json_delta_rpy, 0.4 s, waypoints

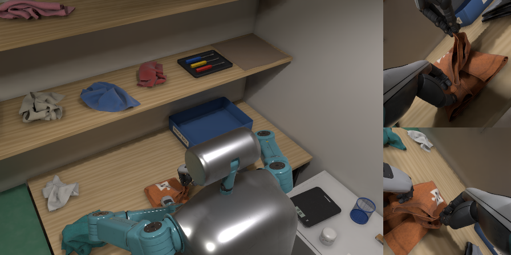R 411 -84 103, 0 0 -100, 96 29 0, 0, tips 15 43 123, 22 52 126, 4 42 122. L 364 32 22, 14 -3 -99, -98 15 -15, 23, tips 15 -28 125, 21 -66 125, 4 -66 125. Base. Camera -441 483 1311, 63 -43 -65, -54 -84 4

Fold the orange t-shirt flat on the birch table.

{"right": {"position": {"x": 0.0, "y": 0.0, "z": -0.2}, "thumb": {"thumb_x": 5.3, "thumb_y": 31.8, "thumb_z": -17.8}, "index": {"index_x": -4.5, "index_y": -27.7, "index_z": -14.2}, "middle": {"middle_x": 1.4, "middle_y": -6.3, "middle_z": -4.2}}, "left": {"position": {"x": 0.0, "y": 0.1, "z": -1.0}, "grip": 0.25, "thumb": {"thumb_x": 0.6, "thumb_y": 0.7, "thumb_z": 0.2}, "index": {"index_x": 1.0, "index_y": 0.0, "index_z": 0.0}, "middle": {"middle_x": 0.2, "middle_y": -0.9, "middle_z": 0.0}}, "base": {"forward": 0.0, "left": 0.1, "turn_left": 0.0}}
